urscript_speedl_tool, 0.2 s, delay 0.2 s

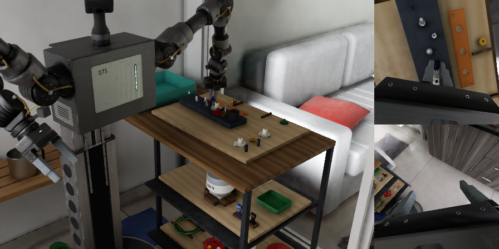R -312 576 936, 68 71 -18, -11 -15 -98, 110. L 136 832 2050, -7 94 33, 98 0 21, 14. Base. Camera 943, 0 44 90, 100 0 0

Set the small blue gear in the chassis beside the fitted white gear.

speedl(in_tool([0.000, 0.000, 0.000, 0.00, 0.00, 0.00]), a=5) # right
rq_move(0) # right
speedl(in_tool([-0.017, 0.003, 0.031, 0.02, 0.00, -0.04]), a=5) # left
rq_move(255) # left
set_base([0.000, 0.000, 0.00])
